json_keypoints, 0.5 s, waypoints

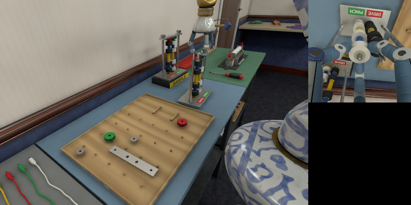R 461 -301 995, -1 1 -100, 37 93 1, 31, tips 0 -24 146, 21 11 146, -20 12 146. Base. Camera 184 442 1220, 50 -69 -52, -82 -57 -4
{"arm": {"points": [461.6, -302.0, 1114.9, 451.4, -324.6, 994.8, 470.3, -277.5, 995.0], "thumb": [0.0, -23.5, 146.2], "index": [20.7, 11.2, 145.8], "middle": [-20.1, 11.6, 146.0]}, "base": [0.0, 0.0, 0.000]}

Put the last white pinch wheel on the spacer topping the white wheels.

{"arm": {"points": [461.4, -301.9, 1111.0, 451.6, -324.0, 990.9, 470.0, -278.1, 991.1], "thumb": [0.0, -23.6, 146.2], "index": [20.9, 11.2, 145.9], "middle": [-20.0, 11.7, 146.0]}, "base": [-0.1, -0.1, 0.000]}
